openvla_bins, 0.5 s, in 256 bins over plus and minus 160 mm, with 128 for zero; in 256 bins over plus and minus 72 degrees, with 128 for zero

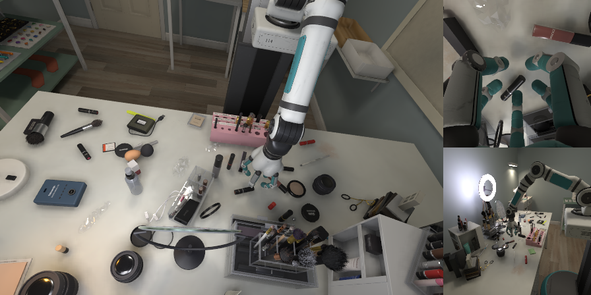R 126 101 711, -14 58 80, -2 81 -59, 48, tips 0 -33 146, 31 -10 147, 18 26 147, -19 26 147, -30 -10 146. Base. Camera 661, 14 -59 -80

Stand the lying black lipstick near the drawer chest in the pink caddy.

127 158 137 128 128 128 77 128 128 128 128 128 128 128 128 128 128 128 128 128 128 128 128 128 128
